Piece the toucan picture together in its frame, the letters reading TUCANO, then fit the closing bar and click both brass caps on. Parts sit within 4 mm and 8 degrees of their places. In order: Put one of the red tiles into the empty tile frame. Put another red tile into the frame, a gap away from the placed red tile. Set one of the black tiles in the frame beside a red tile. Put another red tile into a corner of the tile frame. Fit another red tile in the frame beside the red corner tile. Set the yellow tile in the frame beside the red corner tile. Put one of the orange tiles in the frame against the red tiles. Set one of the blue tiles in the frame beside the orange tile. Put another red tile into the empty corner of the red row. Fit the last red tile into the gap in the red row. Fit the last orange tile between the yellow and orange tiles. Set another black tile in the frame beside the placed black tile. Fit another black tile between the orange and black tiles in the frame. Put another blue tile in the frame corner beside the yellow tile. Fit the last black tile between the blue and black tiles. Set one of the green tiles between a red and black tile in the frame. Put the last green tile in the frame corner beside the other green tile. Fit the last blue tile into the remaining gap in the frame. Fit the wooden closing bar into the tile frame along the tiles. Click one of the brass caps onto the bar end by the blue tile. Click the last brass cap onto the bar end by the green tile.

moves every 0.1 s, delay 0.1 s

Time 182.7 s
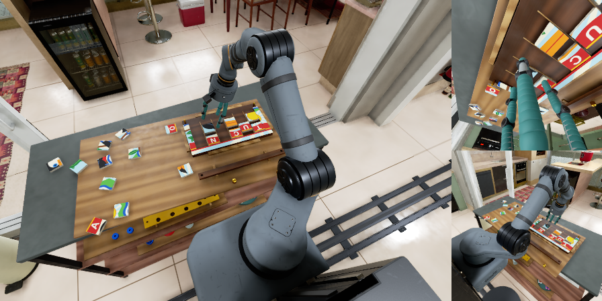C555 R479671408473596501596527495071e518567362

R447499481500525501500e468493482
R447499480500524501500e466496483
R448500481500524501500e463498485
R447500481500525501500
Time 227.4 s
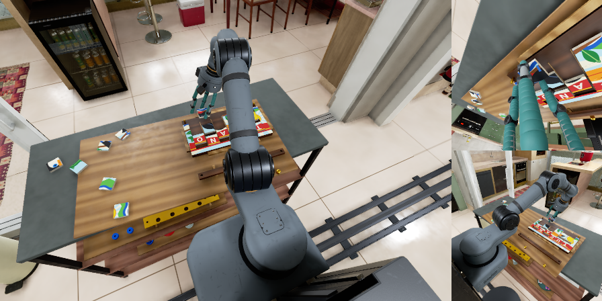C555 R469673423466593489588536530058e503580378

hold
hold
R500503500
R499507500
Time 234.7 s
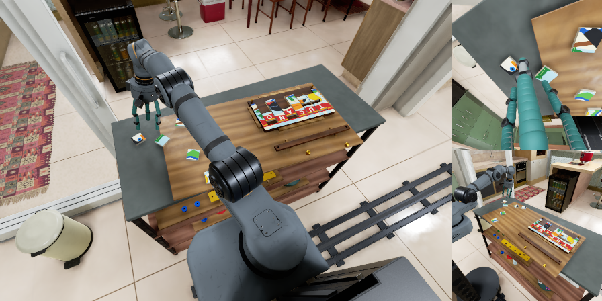C555 R415672401481596481571527565071e464596367

B500536501
B500528500
B500519500
B500509500
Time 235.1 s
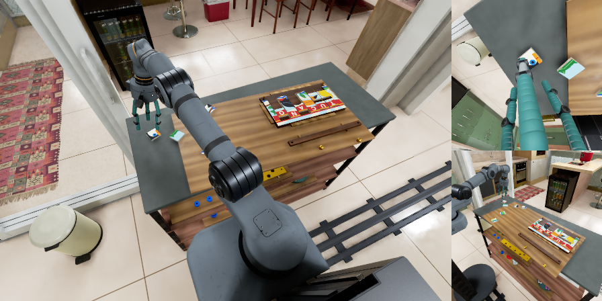C555 R416672401481596481571526565071e464595368

hold
hold
hold
hold
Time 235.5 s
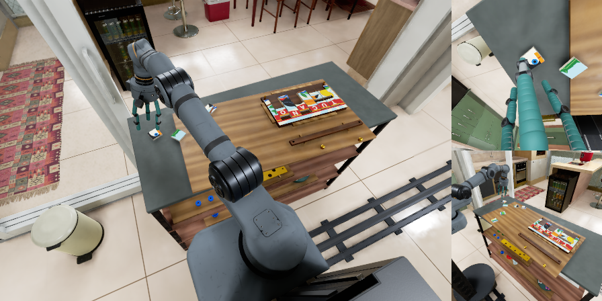C555 R415672401481596481571527565071e463596367

R499502500
R498511500
R497523500501500500500
R496534500
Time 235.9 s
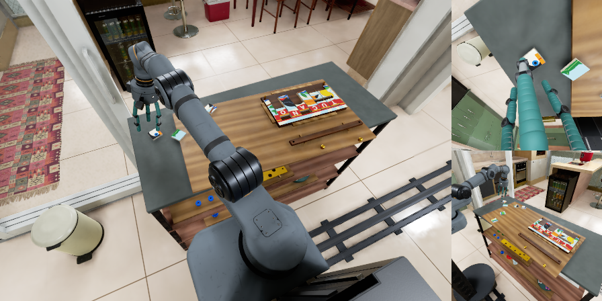C555 R415677401481596482571526565071e463598368

R497537500501501500485
R499526501
R500511501
hold
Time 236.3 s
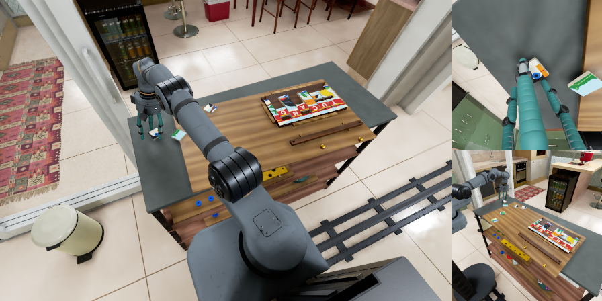C555 R414688401481597482572526565061e462603368

hold
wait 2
R500500500
hold
hold
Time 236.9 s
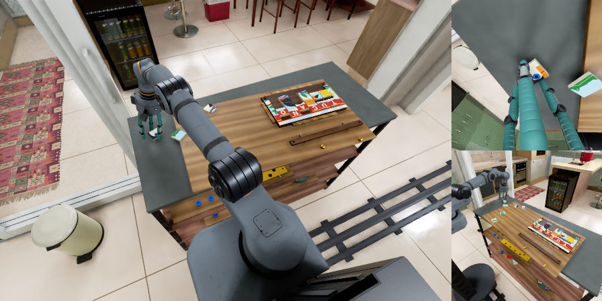C555 R414688401481597483572526565059e462602368

hold
hold
R501500501
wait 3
R500496500500500500492
R501491499
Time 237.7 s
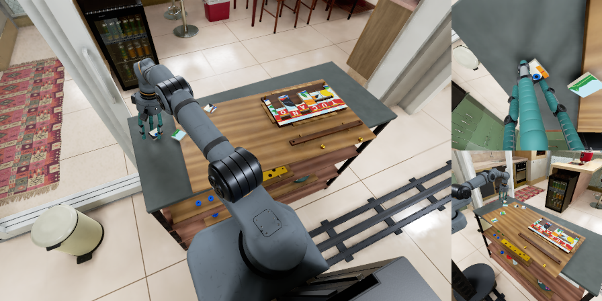C555 R414688401481597483572526564059e462602368

R506484498499502501500
R512477498499505501500
R521472497498509502500
R528473494498513503500
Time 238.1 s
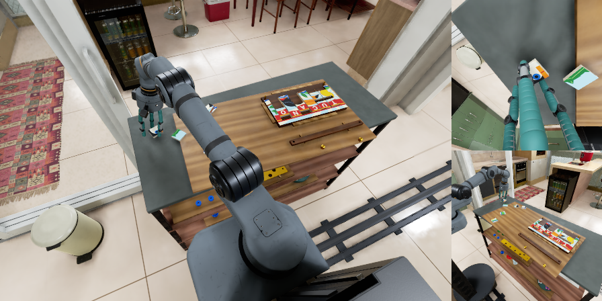C555 R418680401479596483575527560058e468588367

R534479492497515503500
R537487491497516503500
R534494492497514502500
R528499493497512502500
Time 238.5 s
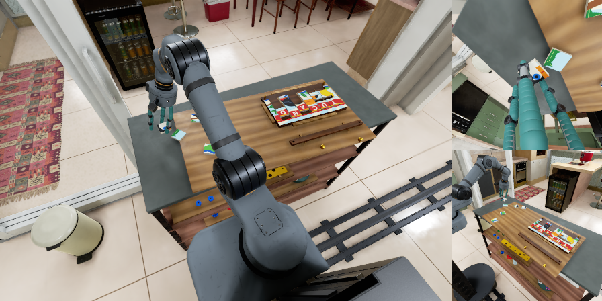C555 R432671398469594487585533540058e480569364

R519501495498508501500
R511501497499505500500
R504500498
R501500499
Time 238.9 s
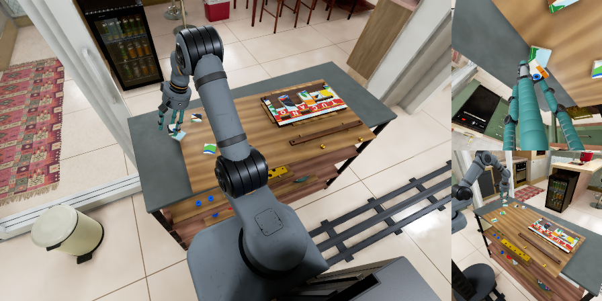C555 R440671397466593488589536530058e485566363

hold
hold
B500499500
B500495500
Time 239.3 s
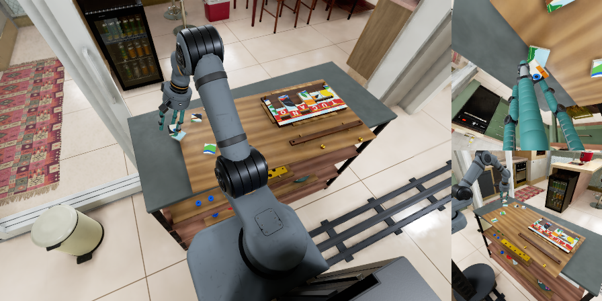C555 R440671397467594488589535530058e485566363

B500489500
B500482500
B500475500
B500469500
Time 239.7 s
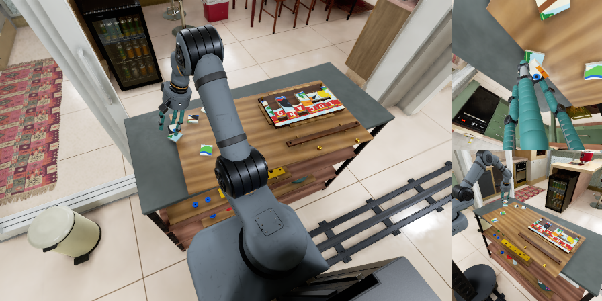C555 R440671397467594488589535530058e485566363

B500462500
B499456500
B499451500
B500447500
